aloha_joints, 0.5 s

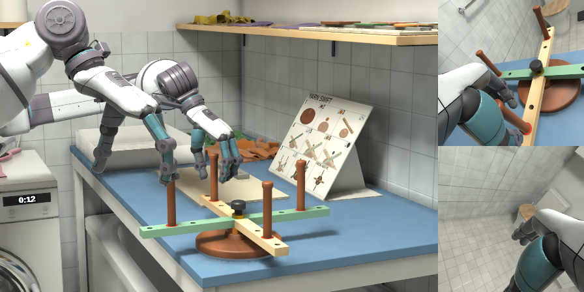R joints 134 84 -65 104 72 -96 43, 640 -609 291, 0 0 -100, 87 -49 0, 119, tips 21 -14 152, 30 130 154, 6 130 155. L joints 131 37 -82 108 72 -71 44, 760 -7 141, 1 -1 -100, -87 50 -1, 40, tips 21 -28 153, 34 -88 155, 9 -88 155. Torso joints 287. Camera 795 -1773 547, -1 98 -19, 100 1 -1
[2.295, 0.648, -1.438, 1.884, 1.262, -1.239, 0.769, 0.33, 0.021, -0.028, 0.153, 0.034, -0.088, 0.155, 0.009, -0.088, 0.155, 2.344, 1.472, -1.128, 1.820, 1.252, -1.684, 0.743, 1.00, 0.021, -0.014, 0.152, 0.030, 0.130, 0.154, 0.006, 0.130, 0.155, 0.287]

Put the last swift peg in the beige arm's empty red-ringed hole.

[2.313, 0.643, -1.421, 1.873, 1.286, -1.260, 0.759, 0.35, 0.021, -0.027, 0.154, 0.034, -0.089, 0.155, 0.009, -0.089, 0.155, 2.344, 1.473, -1.128, 1.820, 1.253, -1.683, 0.743, 1.00, 0.021, -0.014, 0.152, 0.030, 0.130, 0.154, 0.006, 0.130, 0.155, 0.287]
